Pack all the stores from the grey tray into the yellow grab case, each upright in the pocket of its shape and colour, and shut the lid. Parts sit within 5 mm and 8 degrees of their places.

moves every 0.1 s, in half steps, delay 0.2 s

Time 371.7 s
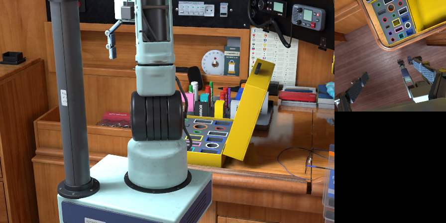C520 R476589614500600501592500461138e490505528

hold
R500506500
R500520500e500518500
R500536500e500536500
R500546500e500544500
R500550500e499542502
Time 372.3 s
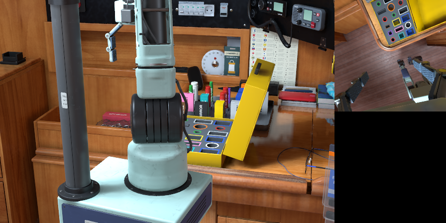C520 R476593614500600501592500461138e490508528

R500546500e500542500
R500538500e500540500
R500528500e501540498
Re501524498
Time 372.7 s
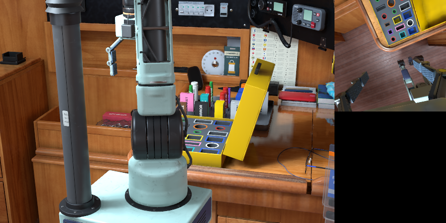C520 R476603614500600501592500461138e490518528

hold
hold
hold
hold
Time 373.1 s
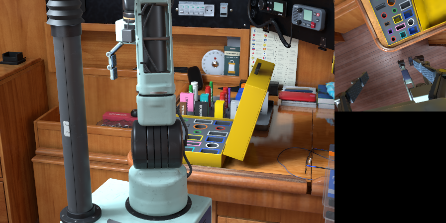C520 R476605614500600501592500461138e491521528

hold
B501502500
B502504501
B502507501
B503510502
B505514503
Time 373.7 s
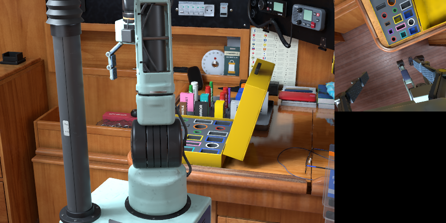C520 R475605615500600501592500461138e489521529

B506516503
B507519503
B508522504
B509524504
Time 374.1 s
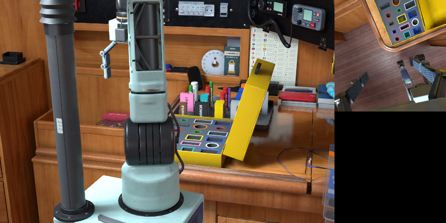C520 R468605620500600501592500462138e484521534

B509526505
B510529505
B511531506
B511532506
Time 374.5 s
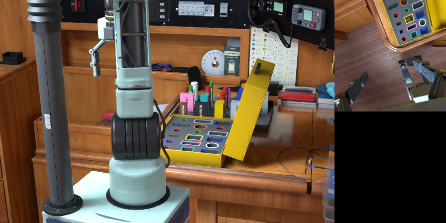C520 R459605626500600501593500463138e474521542

B512533506
B513535506
B513537506
B513538507
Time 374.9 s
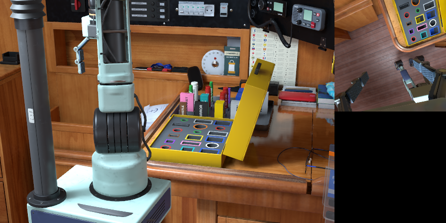C520 R445605636500600501594500465138e461521553

B513538507
B514539507
B514539507
B514539507
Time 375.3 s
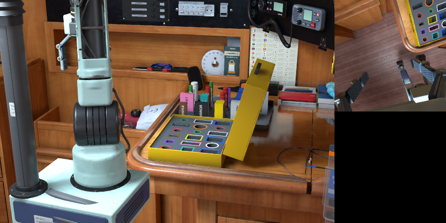C520 R429605647500600501594500467138e447521564

B514539507
B514539507
B513539507
B513537507
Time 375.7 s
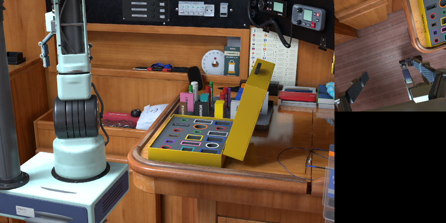C520 R410605660500600501595500469138e432521576

B513536507
B512534506
B511532506
B511531506
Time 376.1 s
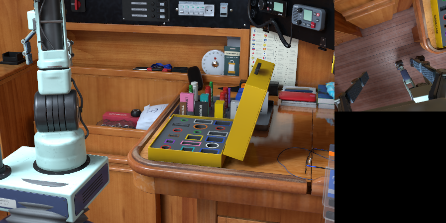C520 R396605668500600501596500471138e418521586

B511529505
B510527504
B509525504
B508523504
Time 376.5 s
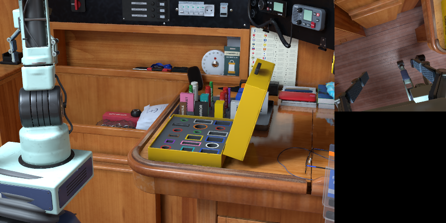C520 R382605676500600501596500472138e406521594

B507520504
B506517503
B505514503
B504512502
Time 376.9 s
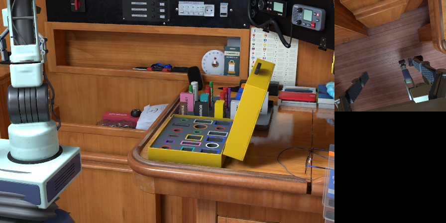C520 R372605682500600501596500474138e398521600

B503509502
B502505501
B501502500
B503501500
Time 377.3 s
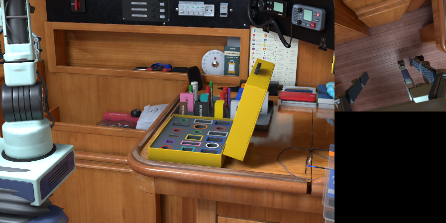C520 R368605685500600501597500474138e394521602

B509500500
B517500500
B525501500
B532502500
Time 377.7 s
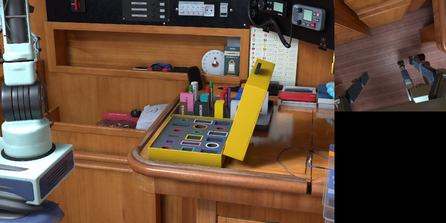C520 R368605687500600501597500474138e395521605

B539502500
B546502500
B551502500
B555502499
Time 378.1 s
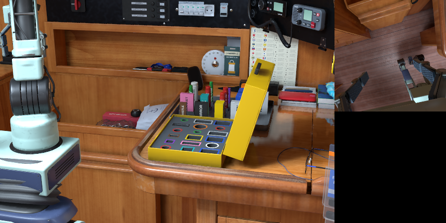C520 R372605702500600501597500474138e399521622

B560502499
B564502500
B567503500
B568503500
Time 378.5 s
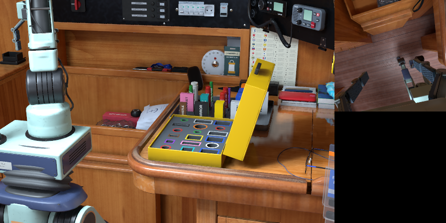C520 R378605727500600501597500474138e405521647

B571503500
B570503500
B571503499
B568502499
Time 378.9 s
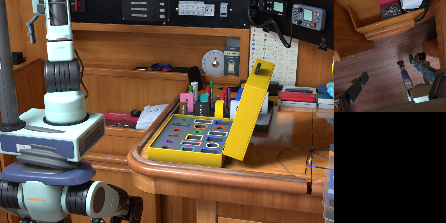C520 R384605756500600501597500474138e412521678

B567502500
B563502500
B559502500
B555502500
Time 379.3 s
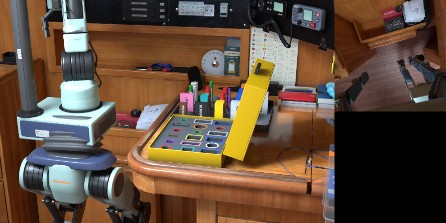C520 R391605786500600501597500474138e418521707

B551502500
B545502500
B538502500
B532502499
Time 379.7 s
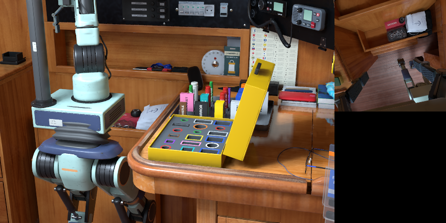C520 R397605809500600501596500474138e424521728

B524501499
B516500500
B509500500
hold
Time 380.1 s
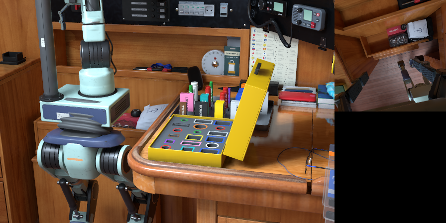C520 R400605822500600501596500474138e426521739

hold
hold
hold
hold
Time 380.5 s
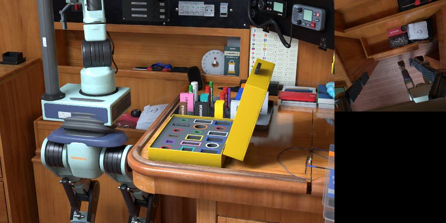C520 R400605823500600501596500474138e426521740

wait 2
Re487500496
hold
Re485500495
R508502497500502500460
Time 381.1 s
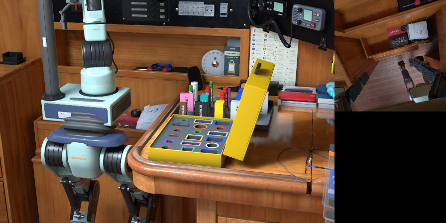C520 R400605823500600501596500474138e425521740

R522506486500506500460
R545510476498514499460
R566512466498522499460
R579518457500528500460
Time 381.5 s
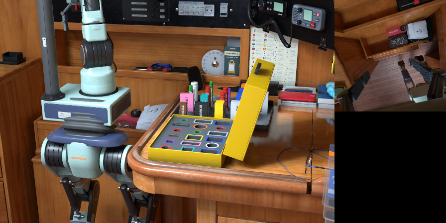C520 R403606821500600501595500470120e425520736

R587520451500532500460
R589520450500534500460
R589520450498534499460
R589520450498534499470
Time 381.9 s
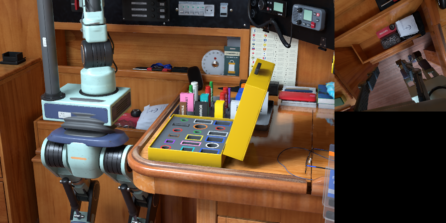C520 R423610810500600501585501447056e431517725

R592520449498534499500
R590520449500532500500
R587520451501532498500
R589522450499534497500
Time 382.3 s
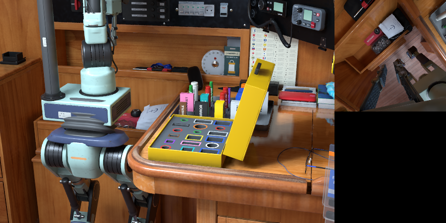C520 R443615798499600500569501427026e434517716

R591520451498534499500
R591520451498534499500
R589520450499534497500
R589522450499534497500
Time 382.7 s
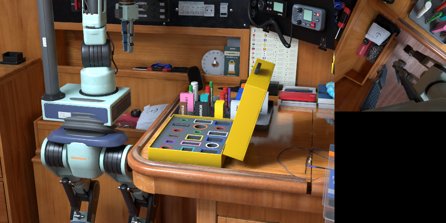C520 R463620787499600500548501412026e435517711

R592522449499534497500
R592522449498534499500
R588520452498532499500
R590520453499532497500
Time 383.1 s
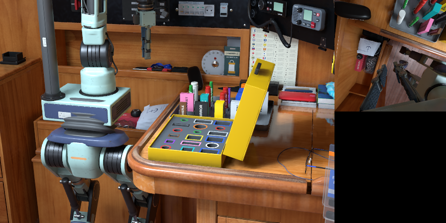C520 R480624777499600500526500404026e436517712

R592522449499534497500
R589522450499534497500
R588522452499534497500
R587524454499532497500
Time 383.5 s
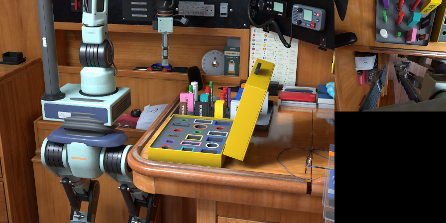C520 R503629764499600500498500400026e440517721

R579528458501528498500e534514566
R561534468501524498500e532516561
R532538485499514497500e526514542
R512540493
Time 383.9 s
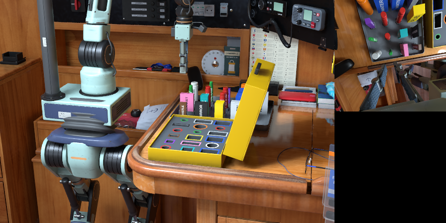C520 R518634756499600501478500402026e447520735

R501530498
R497518501
R499508502
hold
